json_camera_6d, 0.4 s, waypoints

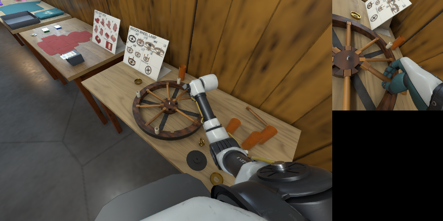R 161 -84 837, -1 62 78, -16 -78 61, 13, tips 15 32 125, 23 60 125, 7 60 125, -10 43 56, -22 42 50. Base. Camera 1503, 0 -62 -78
{"arm": {"position": [0.161, -0.084, 0.837], "rotation": [-0.988, 0.116, -0.103, -0.155, -0.775, 0.612], "gripper": 0.013, "thumb": [0.015, 0.032, 0.125], "index": [0.023, 0.060, 0.125], "middle": [0.007, 0.060, 0.125], "ring": [-0.010, 0.043, 0.056], "little": [-0.022, 0.042, 0.050]}, "base": [0.000, 0.000, 0.000]}

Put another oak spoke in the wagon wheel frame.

{"arm": {"position": [0.146, -0.062, 0.863], "rotation": [-0.997, 0.059, -0.048, -0.076, -0.780, 0.621], "gripper": 0.000, "thumb": [0.016, 0.044, 0.121], "index": [0.023, 0.055, 0.124], "middle": [0.006, 0.054, 0.123], "ring": [-0.010, 0.043, 0.056], "little": [-0.021, 0.041, 0.051]}, "base": [0.000, 0.000, 0.000]}
